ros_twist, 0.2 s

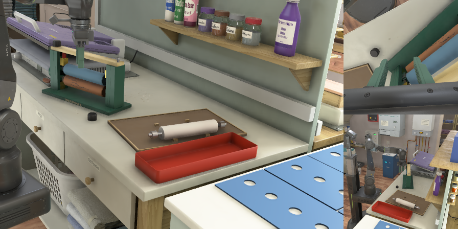R 425 99 175, 0 -1 -100, 49 87 -1, 48. Camera -444 -1162 570, 69 64 -35, 70 -71 7

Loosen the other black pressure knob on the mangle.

twist: {linear: {x: 0.050, y: 0.231, z: 0.154}, angular: {x: 0.02, y: -0.01, z: -1.58}}
gripper: {position: 0.048}
